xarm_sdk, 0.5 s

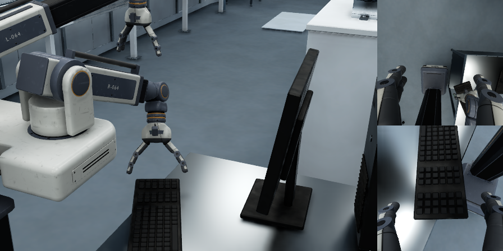R 345 -288 65, -45 -22 -86, -45 89 0, 126, tips 0 -86 139, 12 84 141, -12 85 140. L 624 -83 354, 0 0 -100, 0 -100 0, 126, tips 0 75 145, 12 -74 147, -12 -74 147. Camera -854 -910 820, 84 36 -41, 40 -92 1
right.set_servo_cartesian([344.7, -287.9, 64.7, 180.0, -30.1, -153.4])
right.set_gripper_position(850)
right.move_thumb(0.0, -85.9, 138.8)
right.move_index(11.5, 83.7, 141.1)
right.move_middle(-11.5, 85.2, 140.1)
left.set_servo_cartesian([623.5, -83.5, 354.3, -179.9, 0.1, 0.0])
left.set_gripper_position(850)
left.move_thumb(0.0, 75.1, 145.4)
left.move_index(11.5, -74.1, 146.5)
left.move_middle(-11.5, -74.1, 146.5)

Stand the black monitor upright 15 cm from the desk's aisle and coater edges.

right.set_servo_cartesian([348.1, -286.4, 71.1, 179.9, -30.2, -153.4])
right.move_thumb(0.0, -86.8, 137.7)
right.move_index(11.5, 86.6, 139.6)
right.move_middle(-11.5, 86.6, 139.3)
left.set_servo_cartesian([623.5, -83.4, 354.2, -179.9, 0.0, 0.0])
